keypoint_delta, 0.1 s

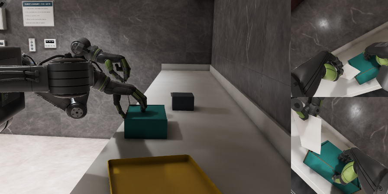R -44 250 1011, 34 94 11, 93 -35 11, 55, tips 15 12 124, 21 82 126, 5 82 125, -12 83 122, -28 85 109. L -88 153 1149, 42 89 -17, -90 43 1, 0, tips 16 -42 122, 23 -54 125, 7 -52 124, -10 -43 56, -22 -41 51. Base. Camera 319, 0 19 98, 100 -1 0

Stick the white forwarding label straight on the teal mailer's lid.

R501503500495501499504499500t500500500i500500500m499500500r500500500l500500500 L495489502500500500500500499t501491497i499504499m500505498r500500500l501501501 B500500500
